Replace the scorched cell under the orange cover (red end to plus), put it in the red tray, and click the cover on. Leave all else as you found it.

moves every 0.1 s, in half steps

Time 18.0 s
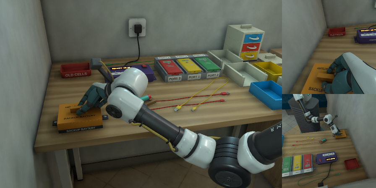C530 R455606407429569488486503599014t515526624i515567625m506544574r490540566l478539559e557608353

hold
Rt500505500i500497501
hold
Rt500505500i500496500
Rt500505500i500494500
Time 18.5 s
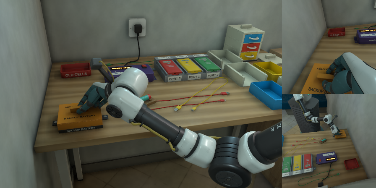C530 R455606407429569488486502599009t515531624i516565626m506544574r490540566l478539559e558608353

Rt500504500i500493500
Rt500505500
Rt500499499i501492499
Ri501492499
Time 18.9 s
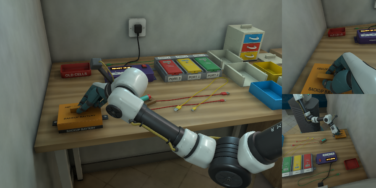C530 R455606407429569488486502599004t515533625i516560626m506544574r490540566l478539559e557608353

Rt500509498i501489497r500500499
Rt503528490i505473487m500500497r500500497l501500498
Rt506543479i509460474
Rt507546473i511456469m500500497r500500497l501501497
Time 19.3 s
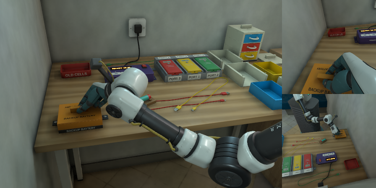C530 R455606407429569488486502599002t515534624i516557626m506544573r490540565l479539558e557608353

Rm500500497r500500497
Ri511456468m500500497r500500497l501500498
Rm500500497r500500497l500500498
Rt507543474m500500497r500500497l500500498
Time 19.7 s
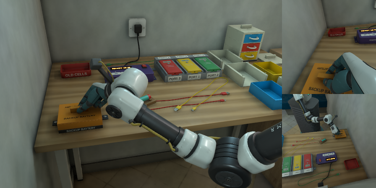C530 R455606407429569488486503599000t515536624i516558626m506544569r490540561l479540555e557608353

hold
Rm500500497r500501497l500501498
hold
Rm500500497l500501498
R501494498
R501486498m500501497r499501499
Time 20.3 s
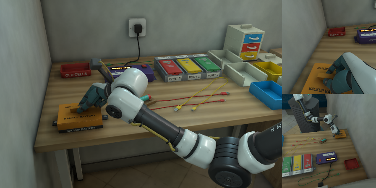C530 R455606407429569488486503599000t515536624i516558626m506544564r490541557l478541552e557608353

R501478498
R503472500
R503466500r500501499l500501499
R503462500
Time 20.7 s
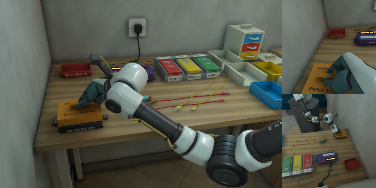C530 R455602407429570488486503599000t514537623i516559626m506545563r490542556l478542551e556607354

R503468497t506539478i510455471r500501499
R500450500t505532484i508460477m500500499r500501499l500500499
R499444523t504527488i507464482
R499458560500498500500t505532484i508461478
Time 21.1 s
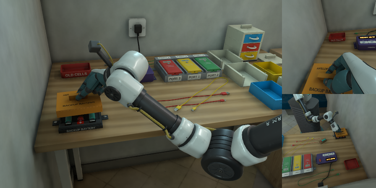C530 R455594409429569488486503599001t514536624i516558626m506545562r490543555l478542550e554604357

R499480597500496500500t506537480i509458474
R501488619500494500500t507542475i509456470m500500501l501500501
R499500623t508544473i511455468
R500512616500496500500t508543474
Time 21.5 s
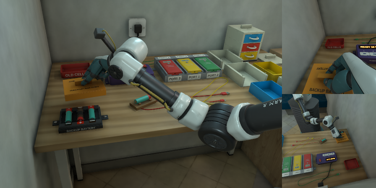C530 R454594431430570485482503598000t514537623i516559626m506545562r490543555l478542551e554595371

R500530592502496501500
R501544564
R501552533t508540476i511452467
R501548511
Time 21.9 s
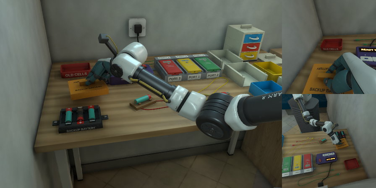C530 R454603443430569484481503598000t514538623i516560626m506545563r490543556l478542551e554590376

R501538498
R501530496
R501520496
hold
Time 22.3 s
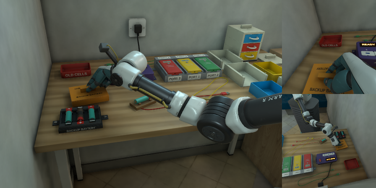C530 R454609443430569484481503598000t514538623i516560626m506545563r490543556l478542551e554592375

hold
hold
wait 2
R501496498t504522491i505472488
Rt500499500i500499500
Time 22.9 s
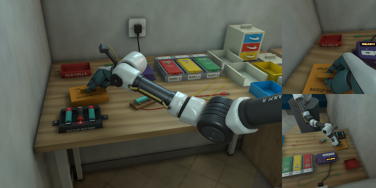C530 R454609443430569484481503598000t514537623i516559626m506545563r490543556l478542551e554592375

Rt500498500i500502500
Rt500497500i500505500
Rt501492500i500509499m500500502r500499502l500499501
Rt501491500i499508499m500497504r500496503l501497503
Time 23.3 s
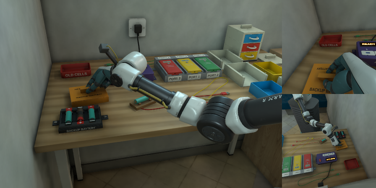C530 R454609443430569484481503598010t514531624i516566626m506545564r490543556l478541551e554592375

Ri499503499m500500505r500499505l500499504
Rt501497501m500500506r500499504l500499503
R503482497i500498500m500500506r500500507l500501504
R501456496500498497500r500499505l501499505
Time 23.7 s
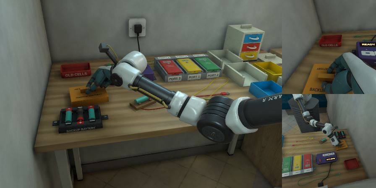C530 R454608443430569484481503598015t515526625i515568625m507544571r490540563l478540556e554592375

R500438484505484488500t500501500m500499504r500500504l501499504
R498440469511464472500m500500502r500500502
R497454455520446459500m500500502
R493464447525436453500
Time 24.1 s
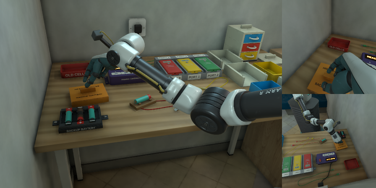C530 R454599438445580477463501593014t515527624i515567625m507543573r490540566l479539559e550587377

R493478441529432454500
R492484438533430455500
R494490437540432460500
R497492436543432466500
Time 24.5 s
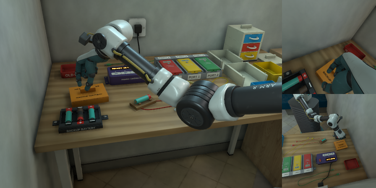C530 R454597426485597482423500564013t515527624i515567625m507543574r490540566l479539559e540581375

R498496435547430469500
R498496435551430475500
R499500433553432482500
R502504433550434488500
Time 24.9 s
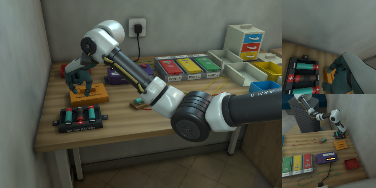C530 R454597415501599512403499524013t515527624i515567625m507543574r490540566l479539559e536584367

R504508440548438491500
R505508449542444497500
R504508459534456500500
R505506470526468501500
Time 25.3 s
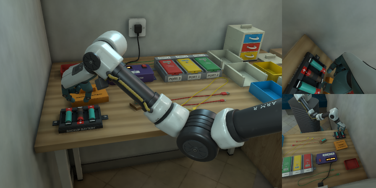C530 R454599407495593538401499489013t515527624i515567625m507543574r490540566l479539559e539592360

R501504480517480499500
R501500490508490499500
hold
hold
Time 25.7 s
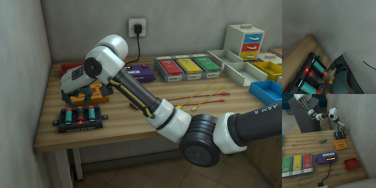C530 R454600406493590542402500483013t515527624i515567625m507543574r490540566l479539559e540595358

R501518498
R501540498t501510498i501490498m500501499r500500499
R503550497t500502500i500498500m500501500r499500500
R503540497t501514496i502487496m500500499r500500499l500500499
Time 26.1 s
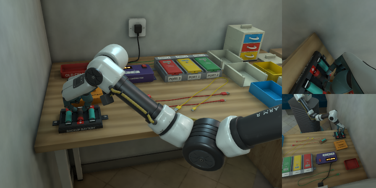C530 R454607406493590542402500483006t515532624i516562625m507544573r490540566l479539559e542597357

R501530498t499496501i499503501m500500501r500500501l500500501
R501526498
hold
R501504496i499504501
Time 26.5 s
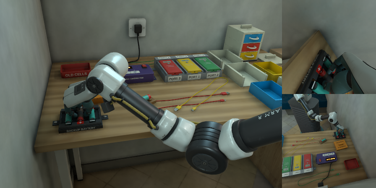C530 R454612406493590542402500483009t515530624i515564625m507544574r490540567l479539560e544599356

Ri500501500r500500499
Ri500501500
R501498498t501499500i500501500
Rt501505500i501496500
hold
Ri500495500
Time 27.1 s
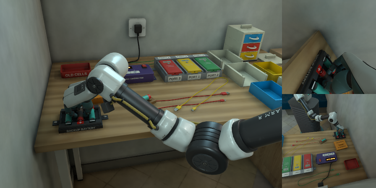C530 R454612406493590542402500483007t515532625i516562626m507544574r490540566l479539560e544599356

Rt500506498i500494498l500500499
Rt502521492i503479492m500500498r500500498l500500498
Rt503528488i505472487m500500497r500500497l501500497
Rt502520493i503480492r500500497
Rt502517494i503482493m500500497r500500497l501501497
Rm500500497r500500497
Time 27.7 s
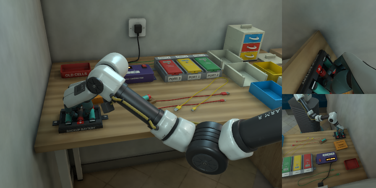C530 R454612406493590542402500483004t515534624i515561625m507544571r490540563l479539557e544599356

Rm500500497l501500498
Rm500500497r500500497l500500498
hold
Rm500500497r500501497l500500498
hold
R501492498m500500497l500501498
R501482498
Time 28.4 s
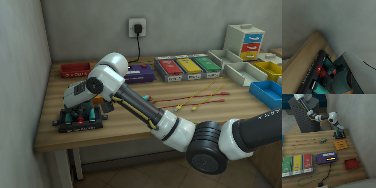C530 R454612406493590542402500483004t515533624i515561625m507544565r490541558l479540553e544599356

R501468498m500501498r500501499
R501452498t502521492i504479491m500501498l500501499
R499438510503500503500t503525490i505476490
R498434533507500504500t502515494i503486494r499502499
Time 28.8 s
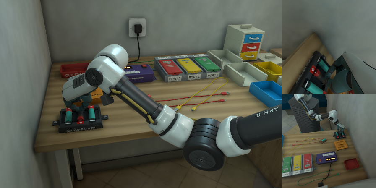C530 R454605406492590542402500483000t516542621i517551622m507545563r490542557l478541551e542596357

R493434563513500506500t502516493i503485493m499500501r499501500
R494454571515500507500t500496503i499504503m499498512r500498510l501498508
R496478547t499497503
Rt500499502i498503502
